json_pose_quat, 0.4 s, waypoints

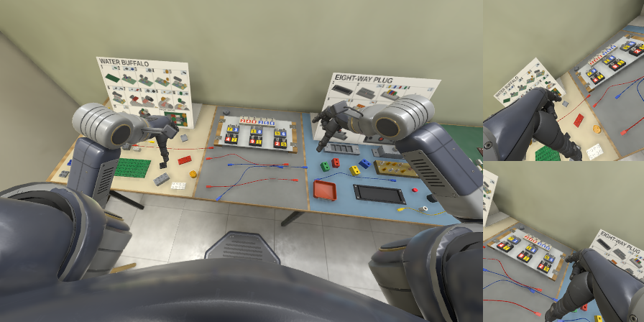R 472 -209 294, 0 26 -97, 100 0 0, 72, tips 15 -12 123, 16 105 124, 6 44 74, -10 40 67, -21 39 60. L 399 264 283, 0 0 -100, -100 0 0, 72, tips 15 12 123, 16 -105 124, 6 -44 74, -10 -40 66, -22 -39 60. Base. Camera 99 6 731, 49 5 -87, 9 -100 0
{"right": {"position": [0.472, -0.209, 0.294], "rotation": [0.093, -0.700, -0.702, -0.094], "gripper": 0.072, "thumb": [0.015, -0.012, 0.123], "index": [0.016, 0.105, 0.124], "middle": [0.006, 0.044, 0.074], "ring": [-0.010, 0.040, 0.067], "little": [-0.021, 0.039, 0.060]}, "left": {"position": [0.399, 0.264, 0.283], "rotation": [0.001, 0.707, -0.707, 0.000], "gripper": 0.072, "thumb": [0.015, 0.012, 0.123], "index": [0.016, -0.105, 0.124], "middle": [0.006, -0.044, 0.074], "ring": [-0.010, -0.040, 0.066], "little": [-0.022, -0.039, 0.060]}, "base": [0.000, 0.000, 0.000]}

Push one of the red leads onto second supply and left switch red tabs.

{"right": {"gripper": 0.055, "thumb": [0.015, 0.001, 0.124], "index": [0.016, 0.094, 0.125], "ring": [-0.010, 0.041, 0.066]}, "left": {"position": [0.413, 0.258, 0.259], "rotation": [0.002, 0.718, -0.696, -0.001], "gripper": 0.056, "thumb": [0.015, 0.000, 0.124], "index": [0.016, -0.094, 0.125], "little": [-0.021, -0.039, 0.060]}}
